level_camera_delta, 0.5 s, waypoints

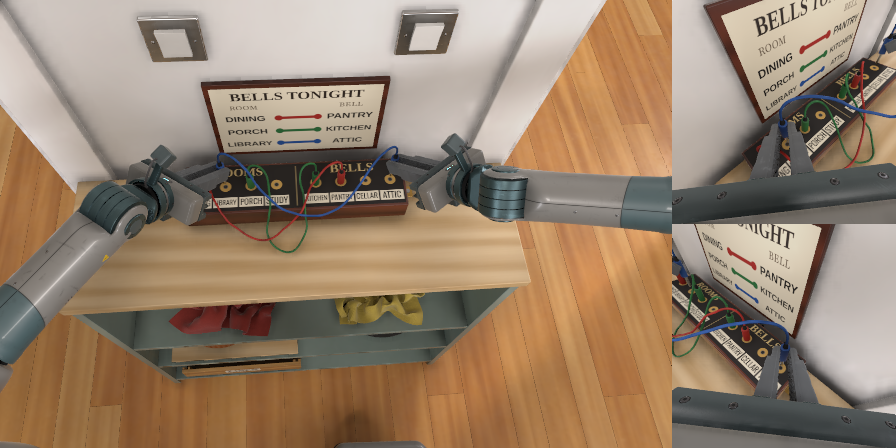R 154 840 529, -49 64 59, 77 0 64, 13. L -183 838 501, 39 64 66, 86 0 -51, 13. Base. Camera 957, 4 90 43, 100 -4 0

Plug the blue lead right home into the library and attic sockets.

R500501500500500500487 L500501500500500500487 B500500500
